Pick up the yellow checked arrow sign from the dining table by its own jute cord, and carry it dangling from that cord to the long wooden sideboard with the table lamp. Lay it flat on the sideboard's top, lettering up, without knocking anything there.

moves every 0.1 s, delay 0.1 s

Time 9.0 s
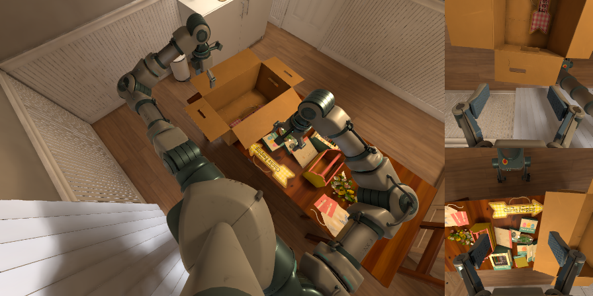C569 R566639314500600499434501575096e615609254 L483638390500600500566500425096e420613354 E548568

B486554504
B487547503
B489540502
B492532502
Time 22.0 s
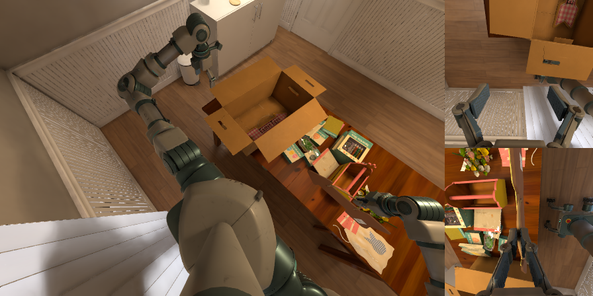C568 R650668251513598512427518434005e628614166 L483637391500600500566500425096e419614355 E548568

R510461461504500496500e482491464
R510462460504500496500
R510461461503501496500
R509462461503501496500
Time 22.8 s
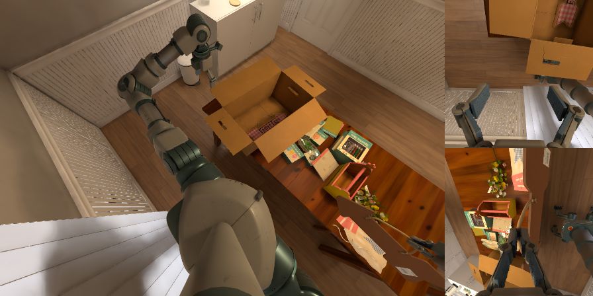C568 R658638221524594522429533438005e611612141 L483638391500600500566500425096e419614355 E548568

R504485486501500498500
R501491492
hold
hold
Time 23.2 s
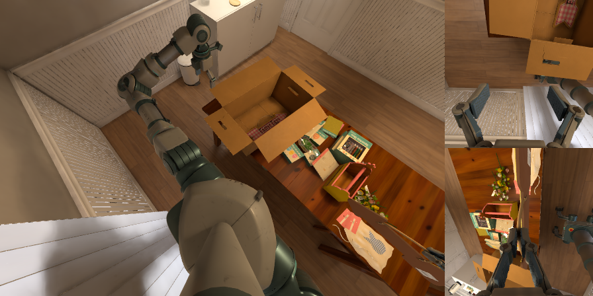C568 R659634217526594523429535438005e609612139 L483638391500600500566500425096e419614355 E548568

hold
hold
hold
R499499500
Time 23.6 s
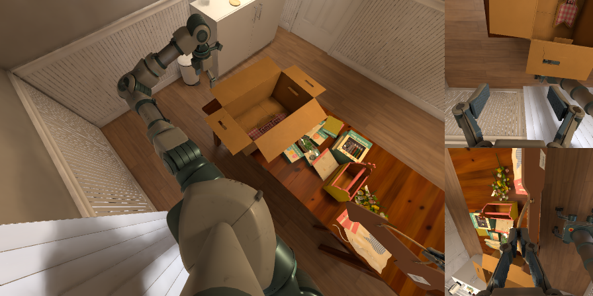C568 R659634217526594523429534438005e609612139 L483638391500600500566500425096e419614355 E548568

hold
hold
hold
hold
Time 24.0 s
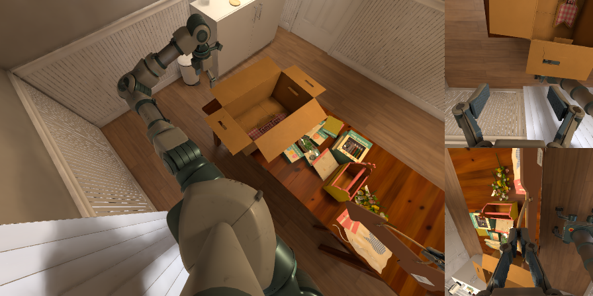C568 R659634217526594523429534438005e609612139 L483638391500600500566500425096e419614355 E548568

hold
hold
hold
hold
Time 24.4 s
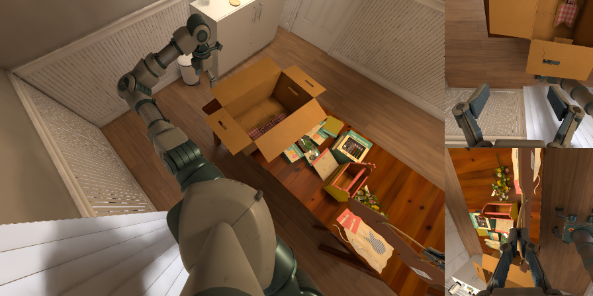C568 R659634217526594523429534438005e609612139 L483638391500600500566500425096e419614355 E548568

hold
hold
hold
hold
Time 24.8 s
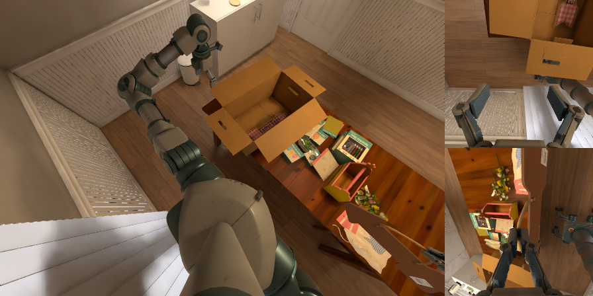C568 R659634217526594523429534438005e609612139 L483638391500600500566500425096e419614355 E548568

hold
hold
hold
hold
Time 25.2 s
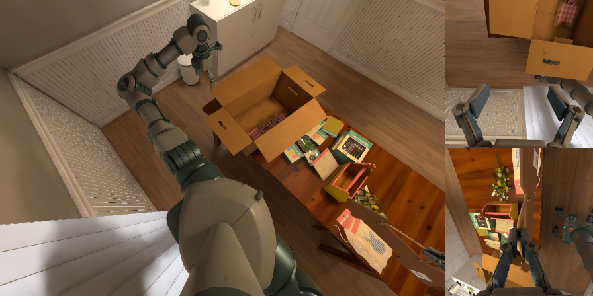C568 R659634217526594523429534438005e609612139 L483638391500600500566500425096e419614355 E548568

hold
hold
hold
hold
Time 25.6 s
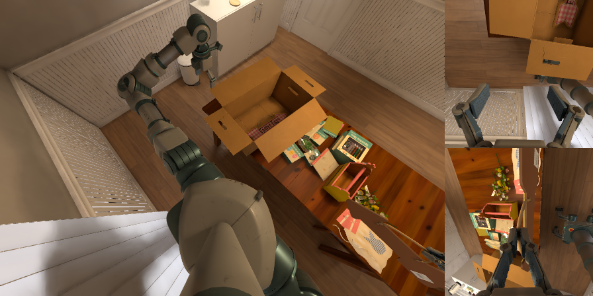C568 R659634217526594523429534438005e609612139 L483638391500600500566500425096e419614355 E548568

hold
hold
hold
hold
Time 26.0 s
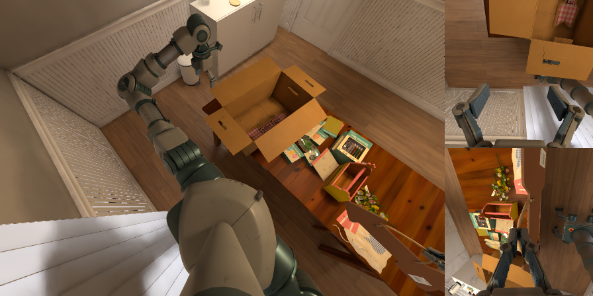C568 R659634217526594523429534438005e609612139 L483638391500600500566500425096e419614355 E548568

hold
hold
hold
hold
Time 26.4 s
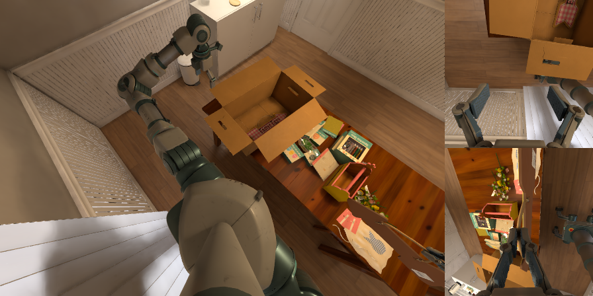C568 R659634217526594523429534438005e609612139 L483638391500600500566500425096e419614355 E548568

hold
E501490
E502465
E505436
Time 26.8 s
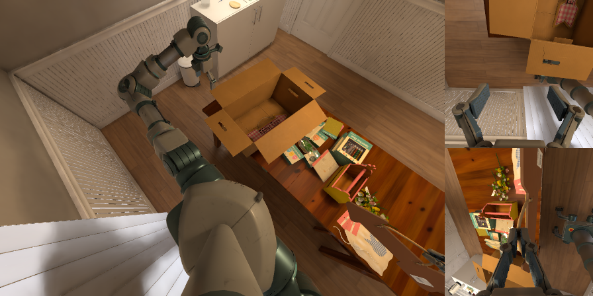C566 R659635216526594523429534438005e609612138 L483638390500600500566500425096e419614355 E549566

E506417
E506420
E504444
hold
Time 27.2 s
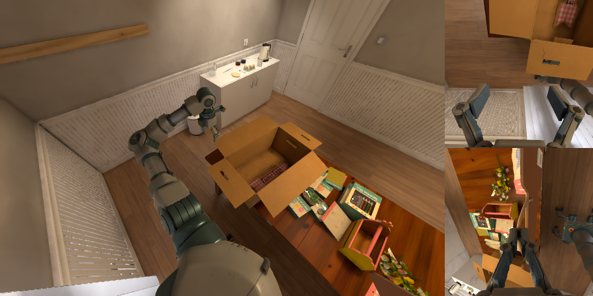C547 R659640209526594522428534440005e607617132 L487643386500600500564500424096e421619352 E550547

hold
hold
hold
hold
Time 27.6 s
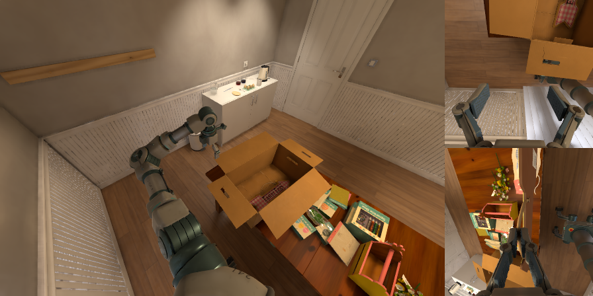C545 R659641208527594522428534440005e607618131 L487644386500600500564500423096e422620352 E550545

hold
hold
hold
hold
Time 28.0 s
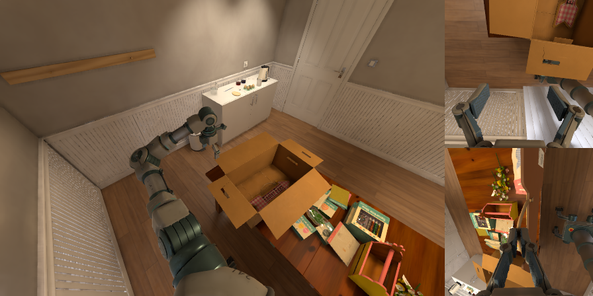C545 R659641208527594522428534440005e607618131 L487644386500600500564500423096e422620352 E550545

hold
hold
hold
hold
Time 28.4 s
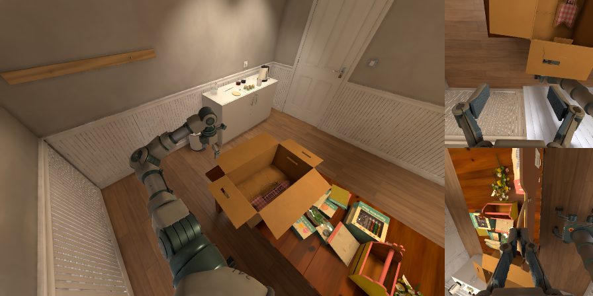C545 R659641208527594522428534440005e607618131 L487644386500600500564500423096e422620352 E550545

hold
E499500
E488500
E464500
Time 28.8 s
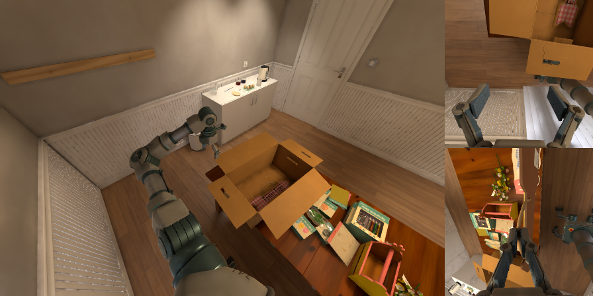C545 R659641210526594522428534439005e608618132 L485644386500600500565500424096e420620351 E549545

E432500
E399500
E373500
E356500
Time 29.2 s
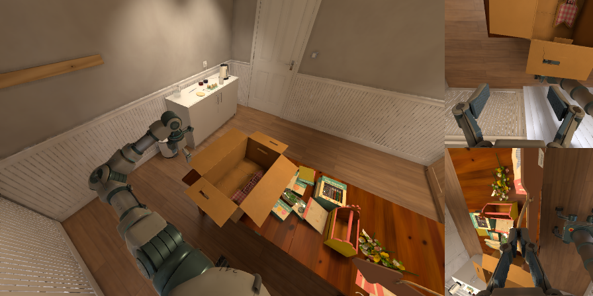C545 R657641268516594530455534417005e637618177 L431644369500600500588500453096e383620313 E528545

E351500
E357500
E375500
E402500
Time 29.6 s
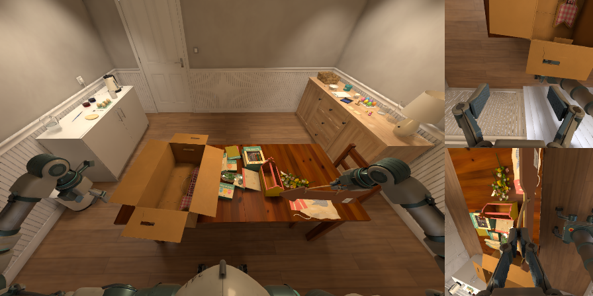C545 R607641350496594534512534407005e644618265 L365644301500600500599500513096e358620228 E493545

E437500
hold
hold
hold
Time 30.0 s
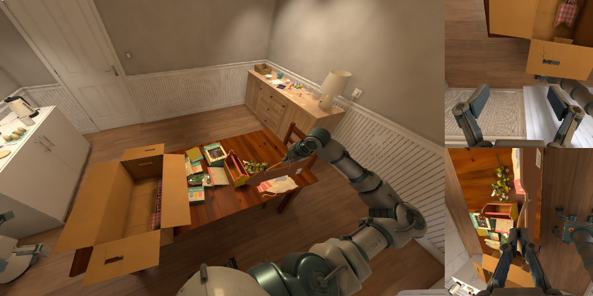C545 R579641370488594532531534412005e634618295 L353644270500600500594500534096e363620197 E480545

hold
hold
hold
hold
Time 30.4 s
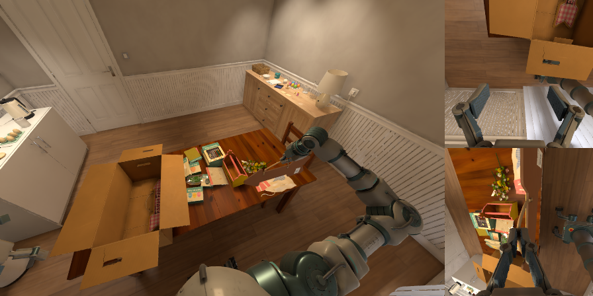C545 R579641370488594532532534412005e633618295 L353644269500600500594500534096e363620196 E480545

hold
B500502500
B499507500
R499497498 B499513500
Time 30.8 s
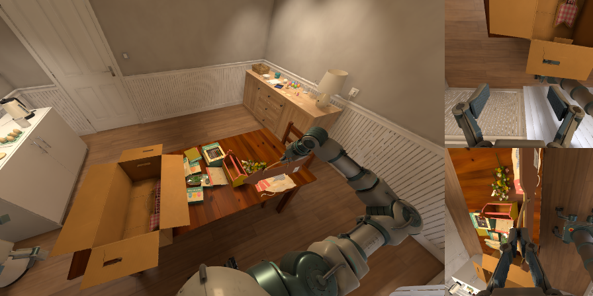C545 R578641370488594532532534412005e632618295 L352644269500600500594500534096e362620195 E480545

B498520500
B498526500
B497532500
B497537500
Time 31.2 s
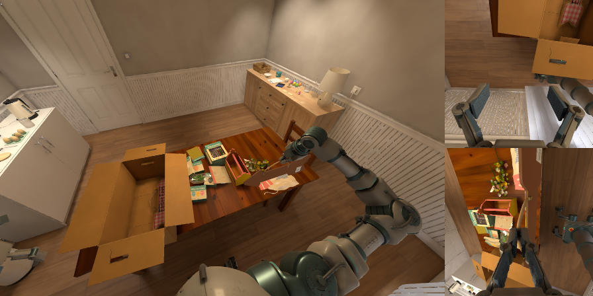C545 R576641369488594532532535412005e630618295 L351643268500600500594500534096e360621195 E480545

B497542500
B496546499
B495551499
B495555500
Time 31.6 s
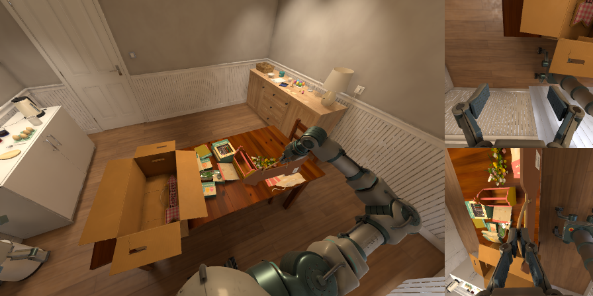C545 R577641370488594532532534412005e631618295 L351644268500600500594500534096e361620195 E480545

B495560500
B495563500
B494566500
B494569500
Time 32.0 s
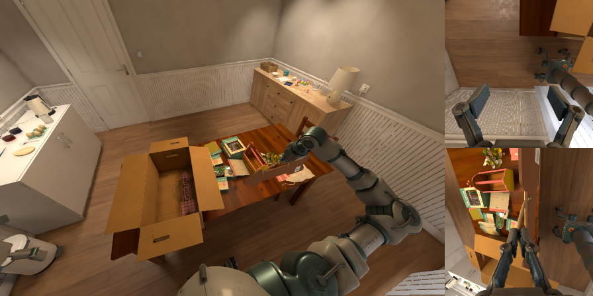C545 R577641370488594532532534412005e631618295 L352644269500600500594500534096e361620195 E480545

B494571499
B494572499
B494573500
B494573500
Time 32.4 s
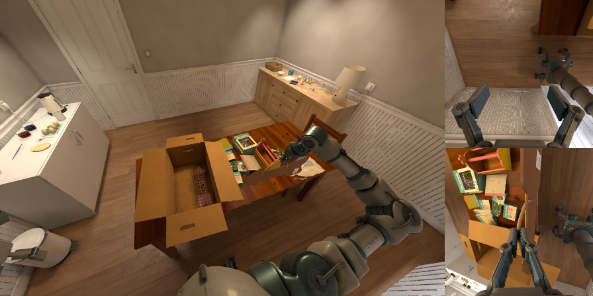C545 R578641370488594532532534412005e632618295 L352644269500600500594500534096e362620196 E480545

B494572500
B494572500
B494571500
B494569499
